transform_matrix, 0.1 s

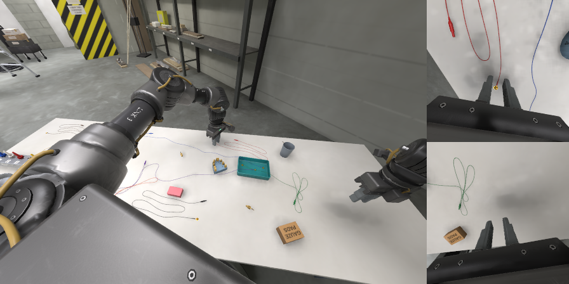R 504 -309 143, 0 0 -100, 40 -92 0, 22. L 641 272 14, 0 0 -100, -98 22 0, 22. Base. Head 26 46. Camera 123 36 603, 62 31 -72, 44 -90 0
right matrix: 0.916 0.401 0.003 0.504 0.401 -0.916 0.000 -0.309 0.002 0.001 -1.000 0.143; gripper: 0.022
left matrix: -0.219 -0.976 0.001 0.641 -0.976 0.219 0.000 0.272 0.000 0.000 -1.000 0.014; gripper: 0.022
base: 0.000 0.000 0.000
head: 0.455 0.803

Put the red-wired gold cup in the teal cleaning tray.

right matrix: 0.916 0.401 0.003 0.503 0.401 -0.916 0.000 -0.310 0.003 0.001 -1.000 0.143
left matrix: -0.219 -0.976 0.000 0.641 -0.976 0.219 0.000 0.272 -0.001 0.000 -1.000 0.011; gripper: 0.000
